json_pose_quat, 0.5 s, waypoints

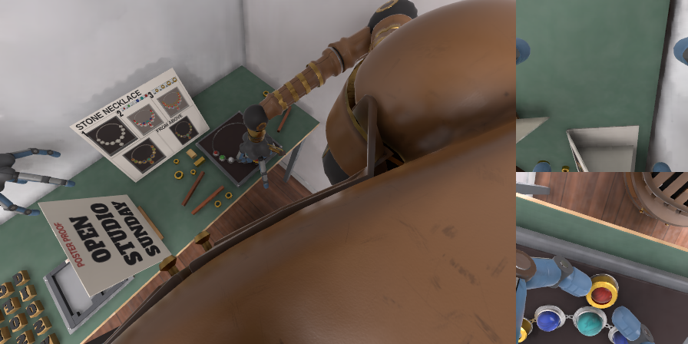R 400 -276 41, 0 0 -100, 35 94 0, 36, tips 0 -28 163, 136 0 165, 1 28 163, -135 0 167. L 737 418 167, 2 -20 -98, 68 72 -13, 190, tips 0 105 179, 105 0 179, 0 -105 179, -105 0 179. Base. Camera 83 -36 811, 31 -25 -92, -61 -79 0
{"right": {"position": [0.400, -0.276, 0.041], "rotation": [0.001, -0.176, -0.984, 0.000], "gripper": 0.036, "thumb": [0.000, -0.028, 0.163], "index": [0.136, 0.000, 0.165], "middle": [0.001, 0.028, 0.163], "ring": [-0.135, 0.000, 0.167]}, "left": {"position": [0.737, 0.418, 0.167], "rotation": [0.048, 0.364, 0.926, -0.091], "gripper": 0.190, "thumb": [0.000, 0.105, 0.179], "index": [0.105, 0.000, 0.179], "middle": [0.000, -0.105, 0.179], "ring": [-0.105, 0.000, 0.179]}, "base": [0.000, 0.000, 0.000]}

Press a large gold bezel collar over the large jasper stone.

{"right": {"rotation": [-0.001, -0.180, -0.984, 0.000], "gripper": 0.019, "thumb": [0.000, -0.017, 0.163], "index": [0.146, 0.000, 0.157], "middle": [0.000, 0.017, 0.163], "ring": [-0.146, 0.000, 0.157]}, "left": {"position": [0.737, 0.417, 0.168]}}
